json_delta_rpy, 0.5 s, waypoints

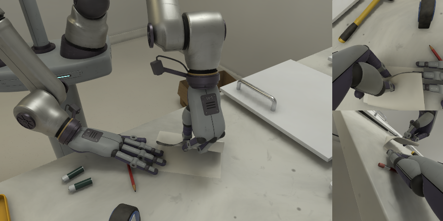R 513 248 689, 13 26 -96, 37 88 29, 36, tips 61 115 82, 34 161 103, 6 173 107, -22 162 105. L 561 406 788, -33 -19 -93, -91 -19 36, 0, tips 15 -42 138, 23 -54 138, 6 -33 84, -11 -28 70. Camera 1000 293 1222, -79 12 -60, 18 98 -4

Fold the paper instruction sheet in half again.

{"right": {"position": {"x": -1.3, "y": -1.1, "z": -4.4}, "rotation": {"roll": -1.1, "pitch": 0.6, "yaw": 0.0}, "grip": 0.19, "thumb": {"thumb_x": 0.0, "thumb_y": 0.0, "thumb_z": -0.1}, "index": {"index_x": -1.0, "index_y": -4.1, "index_z": 5.1}, "middle": {"middle_x": 0.0, "middle_y": -7.3, "middle_z": 7.2}, "ring": {"ring_x": 0.1, "ring_y": 0.0, "ring_z": 0.3}}, "left": {"position": {"x": -4.3, "y": -8.2, "z": -3.9}, "rotation": {"roll": -0.9, "pitch": -1.8, "yaw": -5.8}, "thumb": {"thumb_x": 2.6, "thumb_y": -17.1, "thumb_z": -5.5}, "index": {"index_x": -0.8, "index_y": 12.1, "index_z": -4.4}, "middle": {"middle_x": 0.0, "middle_y": 0.7, "middle_z": -3.6}, "ring": {"ring_x": 0.1, "ring_y": 0.1, "ring_z": 0.8}}}
